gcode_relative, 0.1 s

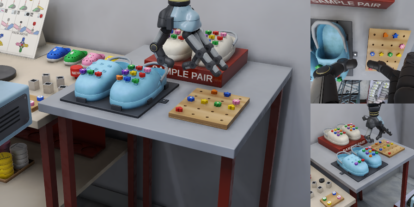R 707 -232 944, -1 -2 -100, -10 -99 2, 24, tips 0 -25 158, 30 123 159, 0 23 160, -30 125 157. Camera -504 -618 1386, 86 32 -40, 36 -93 1

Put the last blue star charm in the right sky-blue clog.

G91 G1 X9.7 Y-22.6 Z-7.5 A0.4 B0.0 C5.3 S24.1
